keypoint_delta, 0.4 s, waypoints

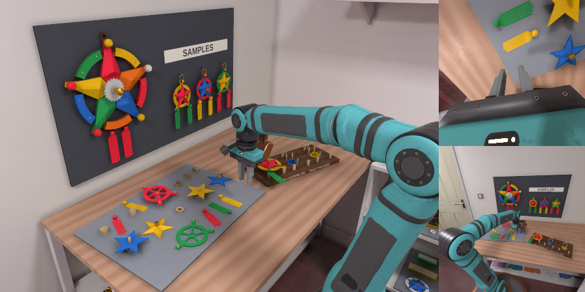R 85 609 989, 0 100 0, -68 0 73, 26. Camera 708, 0 44 90, 100 1 0

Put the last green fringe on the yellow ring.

R472503464481500489518500511
